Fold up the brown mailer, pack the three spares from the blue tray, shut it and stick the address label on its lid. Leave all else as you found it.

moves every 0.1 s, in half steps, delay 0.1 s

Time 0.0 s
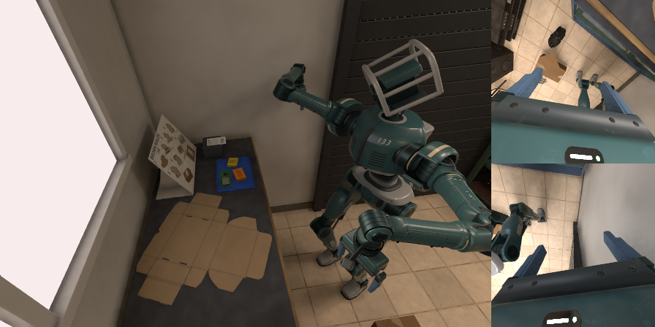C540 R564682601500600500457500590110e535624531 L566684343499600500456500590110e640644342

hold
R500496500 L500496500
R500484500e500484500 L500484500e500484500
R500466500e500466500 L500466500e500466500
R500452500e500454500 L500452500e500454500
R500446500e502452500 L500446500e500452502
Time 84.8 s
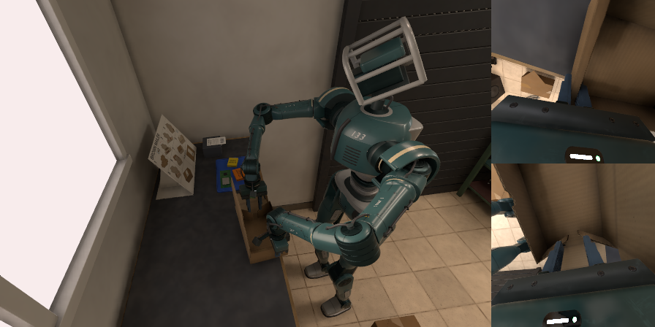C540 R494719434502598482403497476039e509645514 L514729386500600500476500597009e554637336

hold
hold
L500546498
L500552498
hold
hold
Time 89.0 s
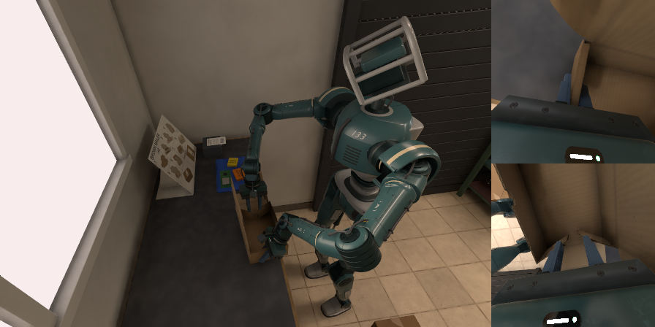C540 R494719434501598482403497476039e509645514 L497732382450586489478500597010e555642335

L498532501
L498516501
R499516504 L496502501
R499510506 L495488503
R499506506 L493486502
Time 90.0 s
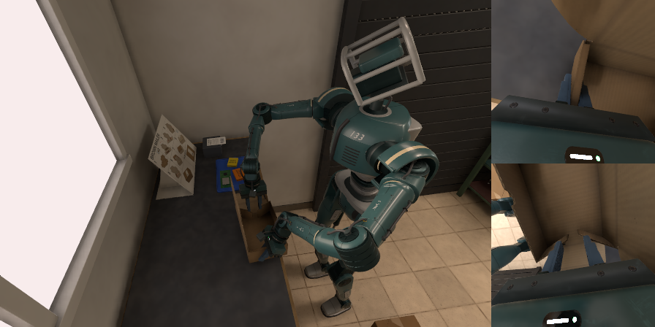C540 R494719435502598483403498476039e509645515 L497730382450586488478501598009e555641335

R500508502
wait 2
R501490504508508500500
R500474508515514500500
R500462506516516500500
R500460506516516500500e495468480 L500504500
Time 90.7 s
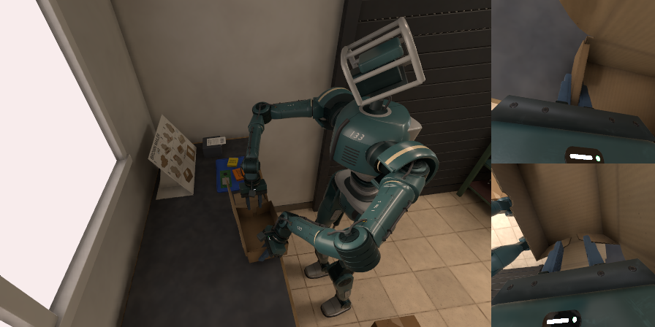C540 R494716436502599488402499481039e509643513 L497730382449585489478500598009e555641335

R503474505511510499500e496476483 L500512500
L500520502
R500502500 L498524501
L498534501498502501500
L498542501
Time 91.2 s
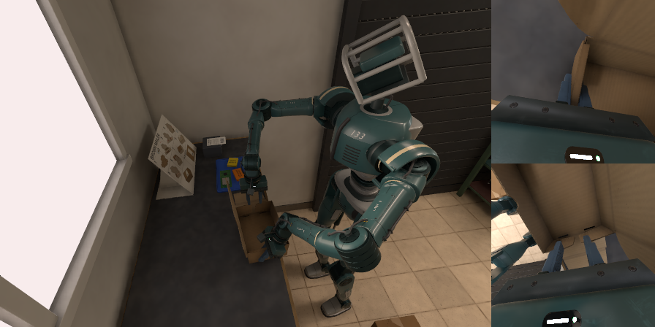C540 R495711436501600495401501488039e508638510 L497731383450586490478499598009e555642335

L498548501
L500550502
L500550502498502501507
hold
hold
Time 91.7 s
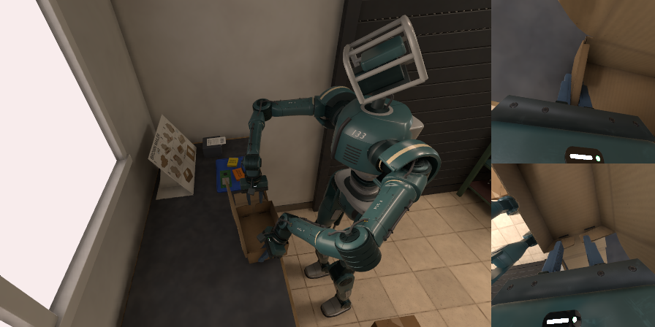C540 R495711436501600495401500488039e508638510 L497731383449585489479500598010e555642335

hold
hold
hold
hold
R492504498
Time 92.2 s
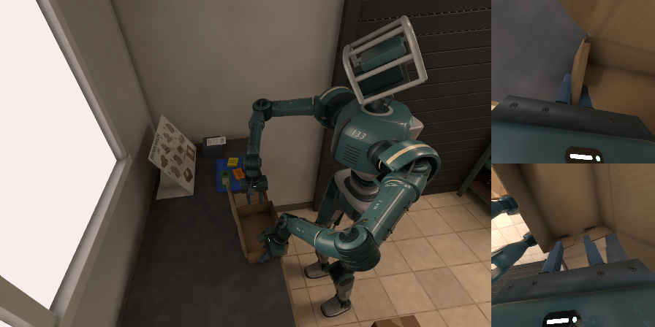C540 R495711436501600495401500488039e508638510 L497732383450586489479500598009e555642335

R490504498
hold
R494504499
L498544501
hold
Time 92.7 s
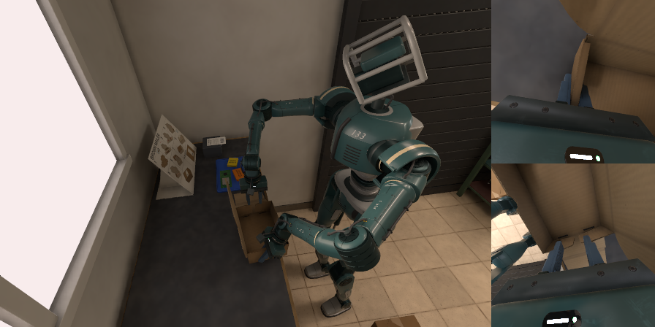C540 R495711436501600495401500488039e508638510 L497732383450586489479500598009e555642335

hold
hold
hold
hold
hold
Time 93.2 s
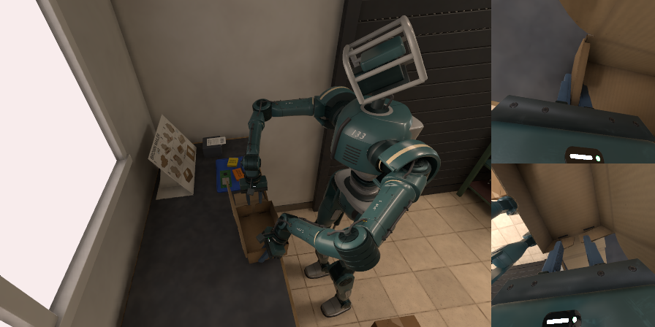C540 R495711436501600495401500488039e508638510 L497732383450586489479500598009e555642335

R490518514490494498500 L498532501
R486532530480488497500 L497520503
R486538530482488498500 L497508503
R492532516488492499500 L497496505e498494500
R499530506 L497494503
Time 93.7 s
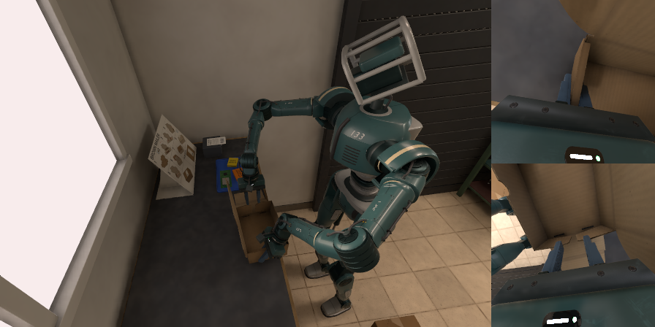C540 R493717441503599485402500481039e510644520 L497732383450586490480500598010e555642335

R500528502498498500497
R498524501
R498520500
L496502501
hold
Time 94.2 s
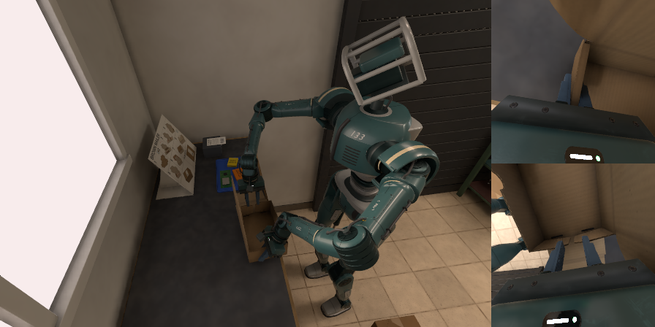C540 R493719441503598482402500480035e510645521 L497731383450586489479500598009e554641336

hold
L496508501
L496516501
L496522501
L496530499499502504500
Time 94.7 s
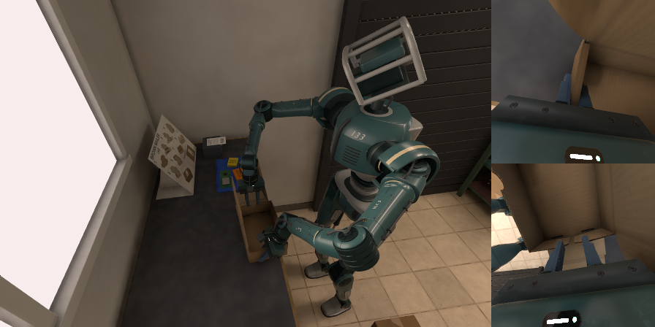C540 R493719441503598482402499480035e510645520 L497731383450586489479500598009e555642336

L496538499
L496546499
L498548500
hold
hold
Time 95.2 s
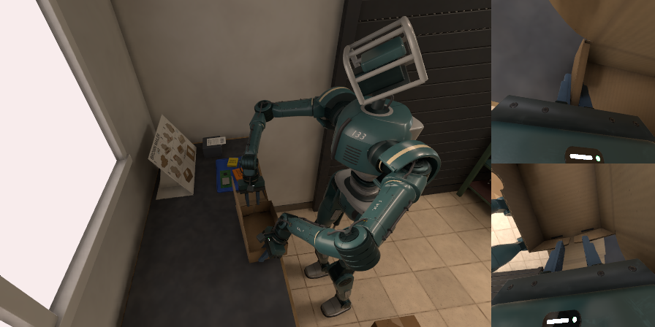C540 R493719441502598482402499480035e510645520 L497732383450586489479500598010e555643336

hold
L496546499499502504490
hold
hold
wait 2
R498502501505504495500 L496524499
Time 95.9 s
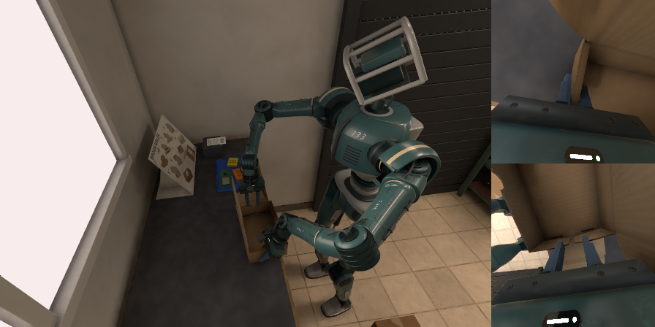C540 R493719441502598482402499480035e510645520 L497732383450586489479500598009e555643336

R501486502505510495497e497480497 L496508499
R509464506503522495500 L496504501
R519448513501534494497 L496502501
R535460523496546491500
R546482532491556485497 L499504498
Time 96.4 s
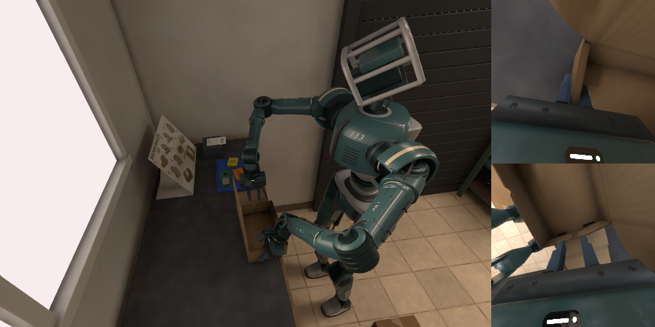C540 R497710444503598482400504504030e511640525 L496731383449585490481500598009e555643335

R553496536487562484500 L499504496498502501500
R553498536487562484497 L499504496498506501500
R550502537486560482500e536504569 L502504492500510500500
R543506542486560480497 L502506492500512500500
R533514548485560478500 L504504493498512501500e516506485
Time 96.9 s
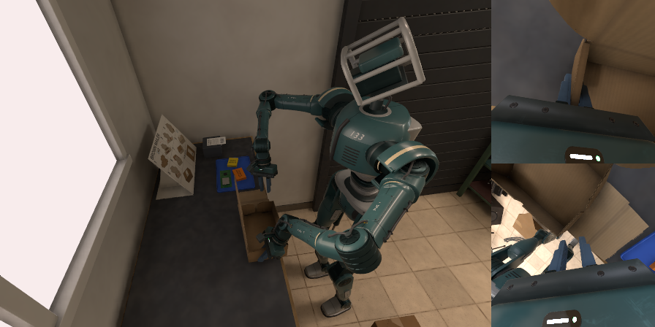C540 R510710454504595469419522555021e520641544 L496731383448585493486499599009e556642334

R526522552482558475497 L504504493498512501500e518514486
R521528555480556472500 L502504492500512502500e516508487
R516530558478554472497 L501506494500510502500
R514534559478552472500
R512540561476550471497 L501506494
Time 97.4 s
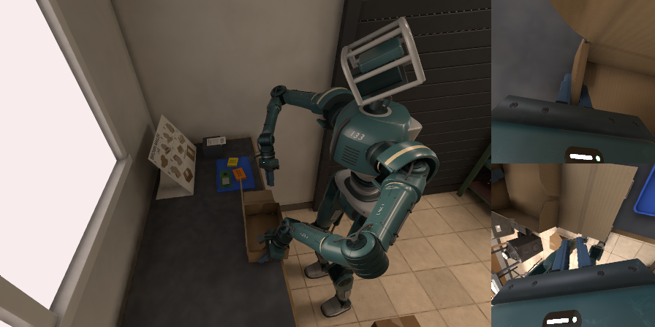C540 R516716469505586449464549579015e539645563 L497731382448585497494500600009e559643331

R509556564474544473500
R504570565473534477497
R498570555475522483500
R496558540482512491497
R497534522490506498500
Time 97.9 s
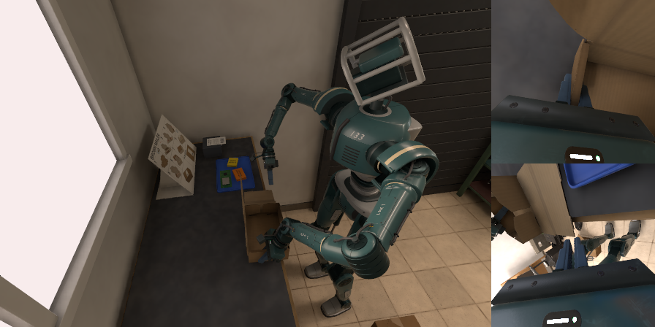C540 R517732484504572430496570571000e551648570 L497731382448585497494499600009e559643331

hold
R500500498
hold
hold
hold
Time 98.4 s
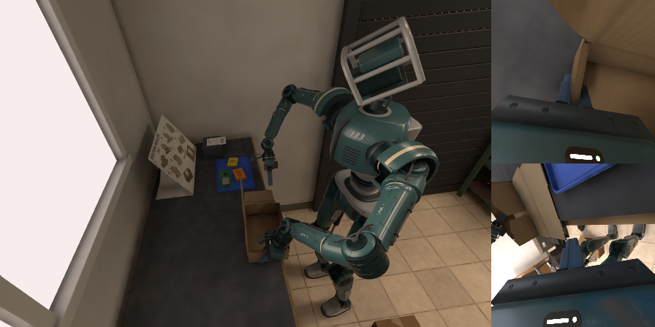C540 R516734485503571429497571571000e551648570 L497731382448585497494499600009e559643331

R502500499
R506498500
R506498500
hold
hold
R499506498
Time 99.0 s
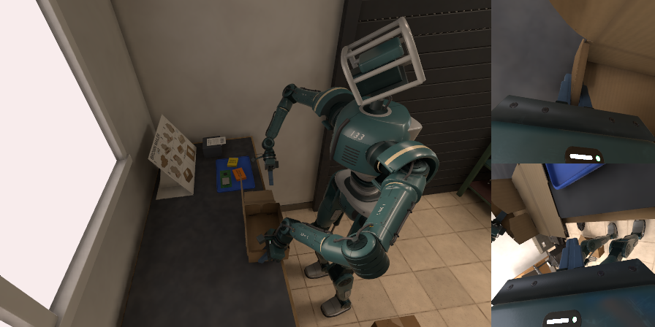C540 R517733485503571429497571571000e552648570 L497731382448585497494499600009e559643331

R493528494500498498500
R489548487
R492538467500498500500
R498512452e467512477
R502482461
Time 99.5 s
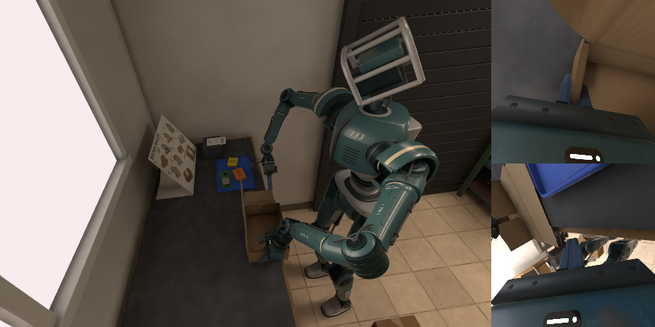C540 R516740480504570429496571570000e545653565 L497731382448585497494500600009e559643331

R501458482
R500438485
R498424475498500500540 L500506498500502502500
R489424462
R477434453500500500540
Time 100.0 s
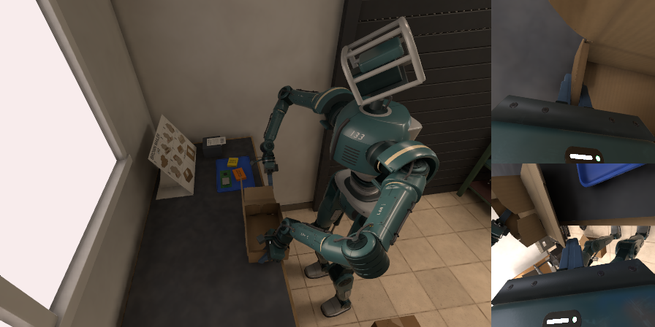C540 R516727474504570429496571570006e545647567 L497731381448585497494500600009e559643331

R468452440500500500540
R466472430500500500540
R471484418498500500538e437504449
R480492417
R492496426
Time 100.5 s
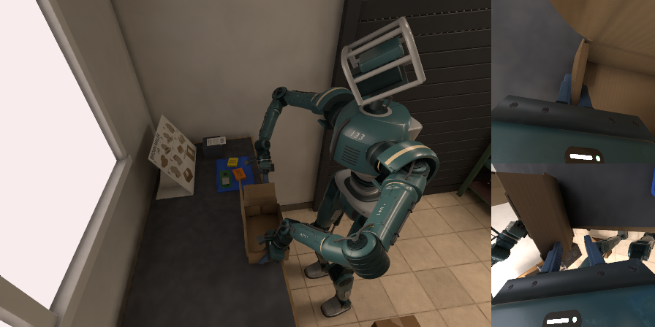C540 R509717456505570429496571570051e531647556 L497731381448586496493500600009e559642331

R500504436
R503514449
R502526459502500500497
R502532469510500501500
R501534478523500500497
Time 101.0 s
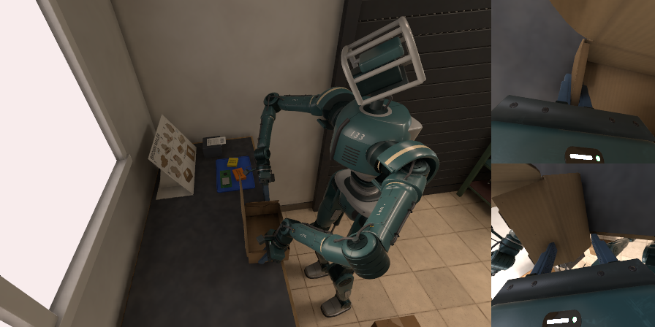C540 R509719443504570429496571570065e524649547 L497731381448585497494500600009e559642331

R502530484533500500500
R501522486541500502497e458476436
R501520488545500503500e458472428
R501520490545500503497e462476420
R501522494543500501500
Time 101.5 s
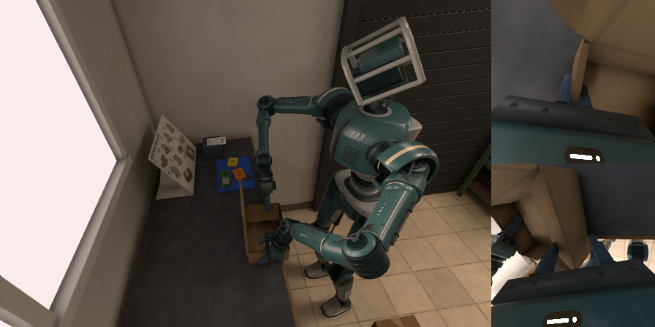C540 R509725437502589454495546588056e513644528 L497731381448585497494500600009e559642331

R500524498543500501497
R501526502545500501500
R500524506543500502497
R500520508537500501500
R499514510529500501497 L501504502500502502500
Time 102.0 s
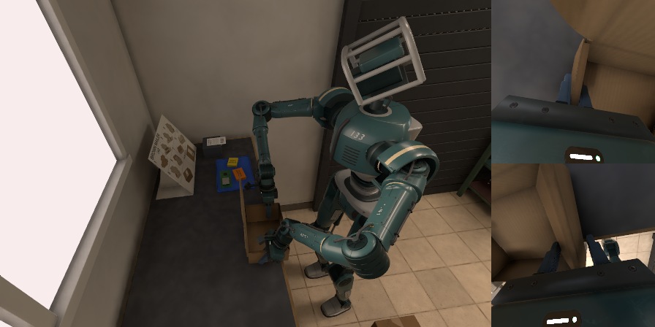C540 R509730437500599489494511599051e508642508 L497731381448585497494500600009e559642331

R499508510516500500500
R499502510506500500497
R499500510
R498498510500500500497
R498498510
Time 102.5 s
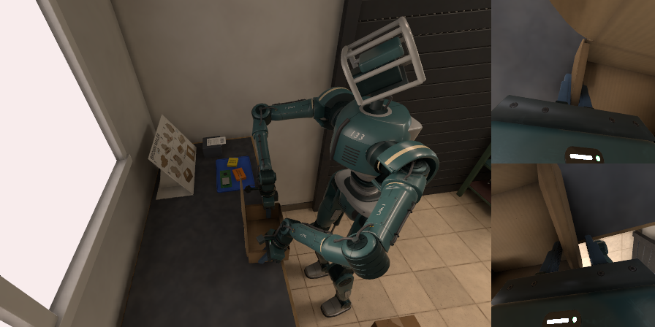C540 R509731439500600499494501600043e508641506 L497731381448585497495500600009e559642331

R498496510500500500497e500492502
hold
R499500506502500500497
hold
R500500506502502500497 L500506494
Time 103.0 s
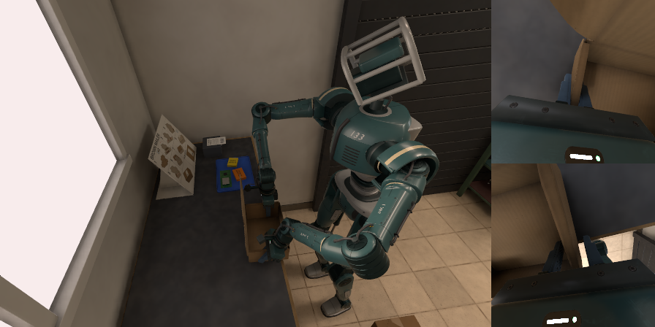C540 R509730440500600499494501600039e508640507 L497731382448585498494499600009e559643331

hold
R499500506502500500497
hold
R498502508502500500497
hold
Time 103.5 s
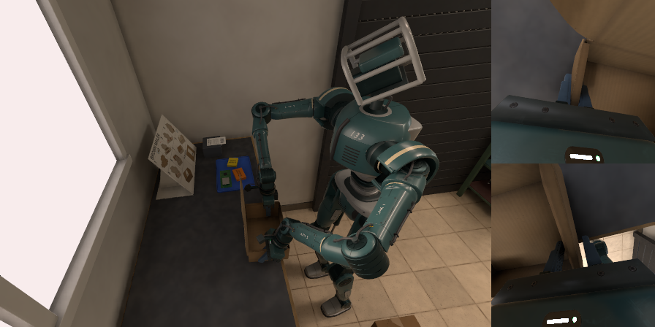C540 R509730439500600498494502600034e508640507 L497731382448585498494499600009e559643331

R498502508504500501497
hold
R500500508502502499497
R500500508502502499500
R499502510504500501497
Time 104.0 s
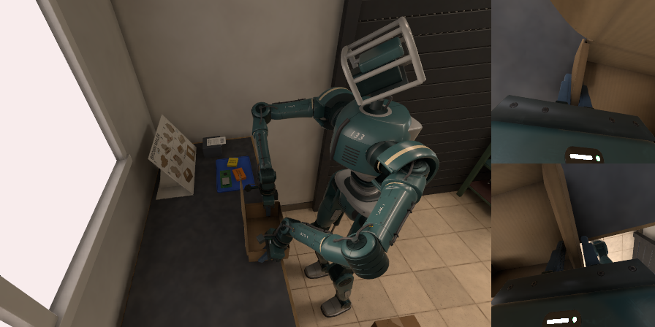C540 R509730439500600498494502600031e508640507 L497731383448585498494499600009e559643331

R498502510504500501500
hold
hold
hold
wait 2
R499502510504500501497
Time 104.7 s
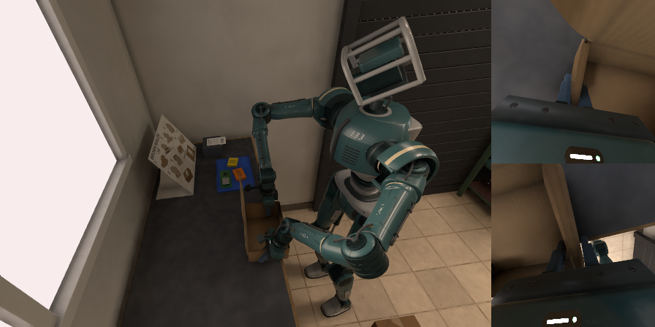C540 R509730439500600498494502600030e508640507 L497731383448585498494499600009e559643331

hold
hold
hold
hold
hold
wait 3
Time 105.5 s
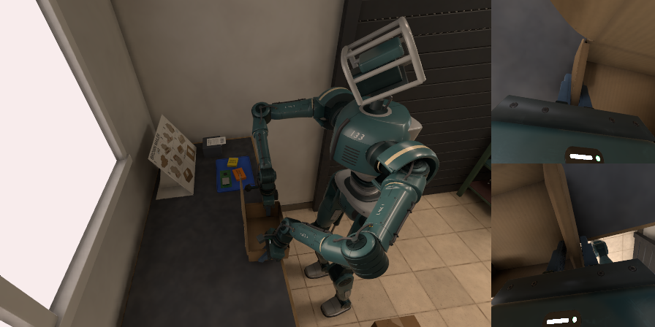C540 R509730439500600498494502600028e508640507 L497731383448585498494499600009e559643331

hold
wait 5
R498502510504502499497
hold
R499502510
hold
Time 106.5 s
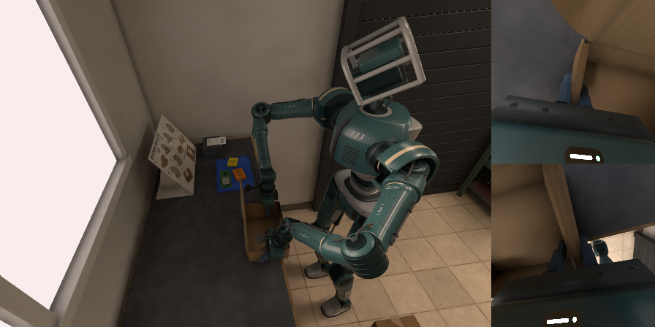C540 R509730439500600498494502600027e508640507 L497731383448585498494499600009e559643332

hold
hold
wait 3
R499502510502500500497
hold
hold
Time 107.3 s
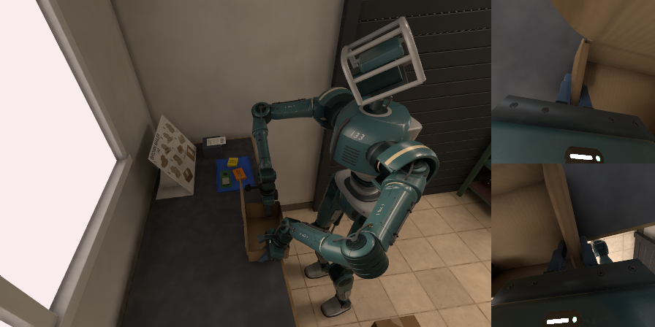C540 R509730439500600498494502600027e508640507 L497731383448585498495499600009e559643332

hold
R498502510504500499473
hold
hold
hold
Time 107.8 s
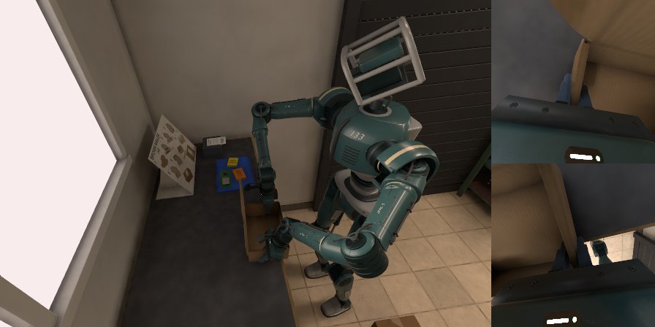C540 R509730441500600498494502600010e508640508 L497731382448586497494500600009e559643332

hold
hold
R500508498
R500514498
R500520498
R500526500
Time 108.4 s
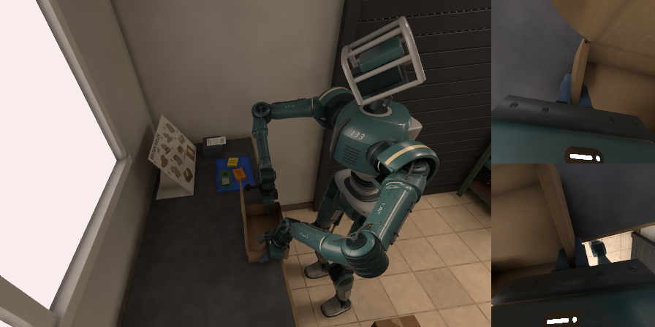C540 R509730441500600500494500600009e508640507 L497731382448585497494500600009e559643332

R500534500
R500540500
hold
hold
R500524500 L499506498500500500510
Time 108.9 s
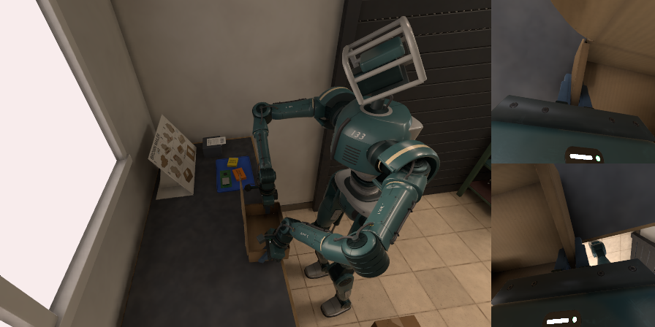C540 R509731441500600500493500600009e508641507 L497731382448585497494500600009e559643332

R500512500 L500508502498500500507
R502510499 L500510498496500499500
R502510499500502502500 L501510494494500500500
L501510490493500502500
L501512488493500502500
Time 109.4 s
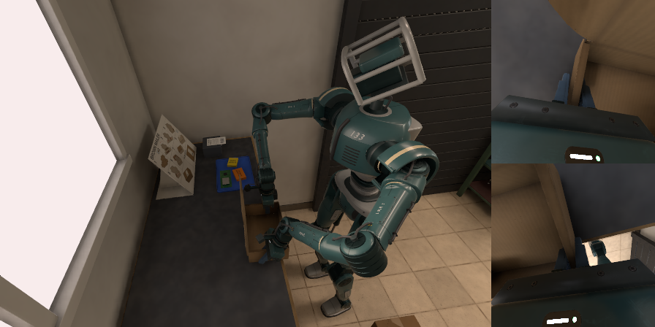C540 R509731441500600500493500600009e508641507 L497731382449586495493502600016e558642332

hold
hold
hold
L501514486498500501500
L501514480496500501500
L503516472494500500500
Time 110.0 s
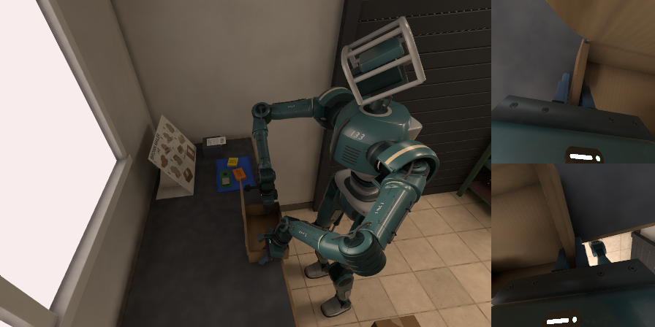C540 R509731441500600500494500600009e508641507 L497731381449586493494505600017e558642333

L502518468
L502518468496498501500
hold
hold
L501512482498498501508
L500504492501498502500
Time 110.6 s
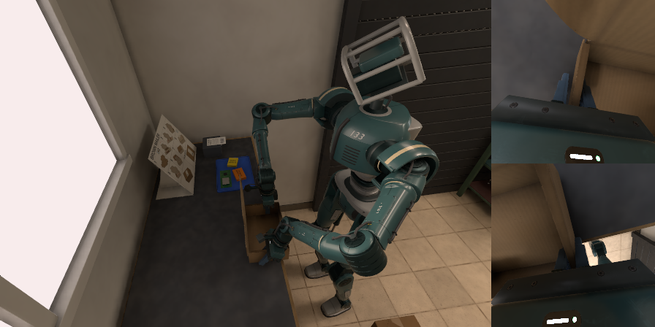C540 R509731440501600500494500600009e508641506 L497731381449586493494505600018e558642332

L500498502503500503500
L501490513505502503500
L504466516505502503500e506482493
L507444506504500501500e512462486
L514434501505500495500e517450482
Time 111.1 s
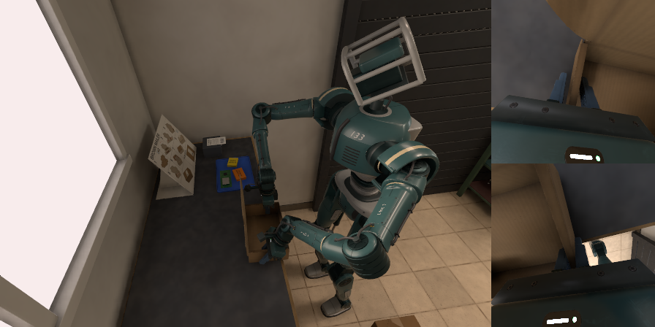C540 R509731440500600500494500600009e508641507 L498726382448585496494501600026e560639330

L517434498507502487500
L521436497509504480500
L521440497512504476500
L515464500509504482500
L506488500
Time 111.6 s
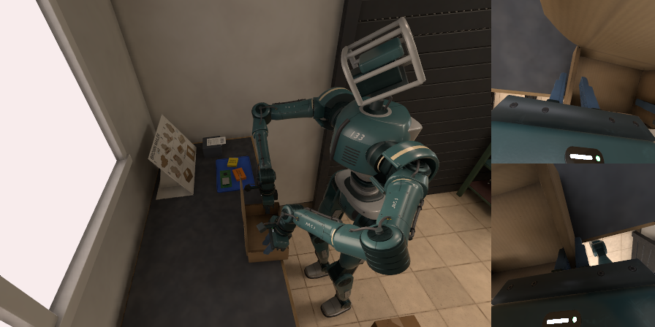C540 R509731440500600500494500600009e508641507 L504710382461592504496494600026e566626326

hold
hold
hold
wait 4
R500504502 L495494495505518505518
R500500502 L493484488507538512500
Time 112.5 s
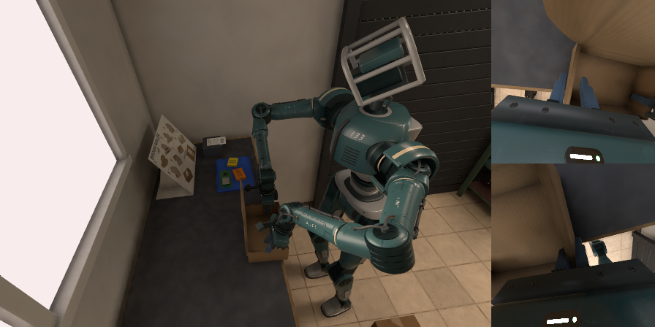C540 R509731440500600500494500600009e508641507 L504709382462592505498493600026e568626325

R491500502500498500500e500494500 L492476482510548517500e555492469
R482500499500496500500e499492496 L492474482512554517500
R473500499500494502500 L489472479512556517500
R469500498500494502500 L484472475510552517500
R465500499500494502500 L482472475510548517500e535538482
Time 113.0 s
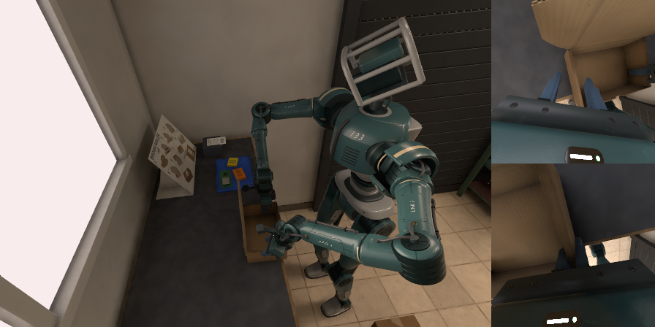C540 R506731441501600500492500600009e508640507 L502703377458586530539487591044e579626319

R465500499500494500500 L480474472510548517500e533554484
R463500499498492500500e500500500 L475472461510552517500e518556492
R463500499498492500500e500506500 L467464452510554517500e495554503
R461500500500494502500 L460460453512554519500e477548511
R469500500500494502500 L453466459512554519500e449542524
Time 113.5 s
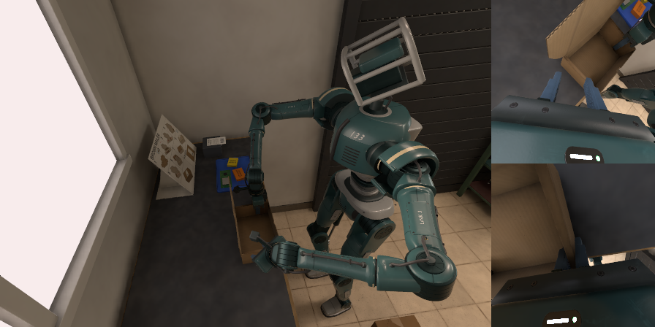C540 R495731441501600500485500599009e508641506 L495694366467575558580490559044e583640317

R475500500500494500500 L446468462510554519500
R482500499 L441478479508548517500
L441492506507538514500
R498500500500500502517 L453502521504524509500
R500500500 L476504513501510504500
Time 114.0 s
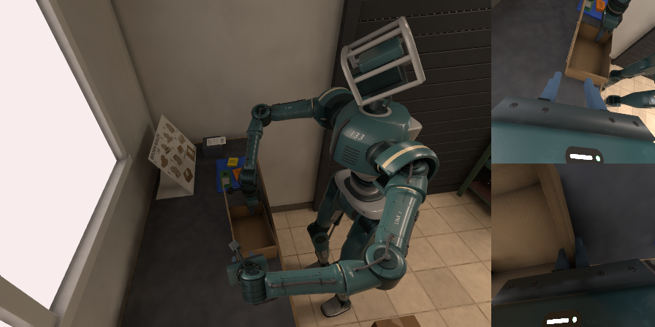C540 R490731441501600500481500598009e508642505 L480688362485565575598499521044e561646330

hold
hold
R500484500 L500500500
R500458502
R500428500
